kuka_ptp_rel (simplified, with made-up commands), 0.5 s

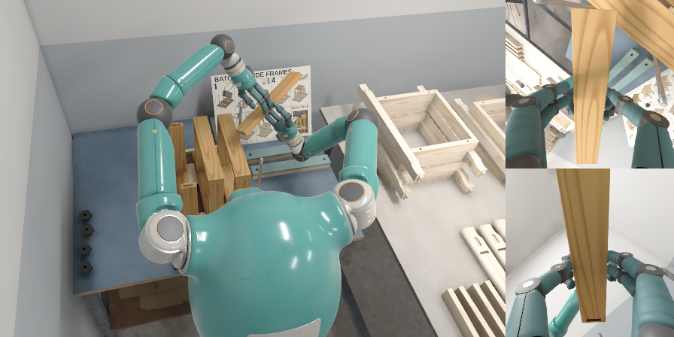R joints 89 50 -127 87 -92 -112 -25, 497 -157 412, 23 52 83, 79 40 -47, 44, tips 0 -31 145, 12 30 146, -12 30 146. L joints 112 26 -74 54 131 -84 -95, 481 -114 424, -23 -48 -85, 80 40 -45, 57, tips 0 38 145, 12 -36 147, -12 -36 147. Torso joints 484. Base. Camera -523 226 1360, 62 -21 -76, -25 -97 7

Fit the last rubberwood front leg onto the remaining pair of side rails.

R: PTP_REL {A1 -0.05, A2 -0.03, A3 0.00, A4 -0.06, A5 0.02, A6 -0.01, A7 0.04}
R: GRIP(28.9)
L: PTP_REL {A1 -0.41, A2 -0.25, A3 -0.81, A4 1.21, A5 0.08, A6 1.61, A7 0.39}
L: GRIP(32.3)
L: SET_thumb({thumb_x 0.0, thumb_y -4.8, thumb_z 0.1})
L: SET_index({index_x 0.0, index_y 9.8, index_z 0.2})
L: SET_middle({middle_x 0.0, middle_y 10.4, middle_z 0.0})
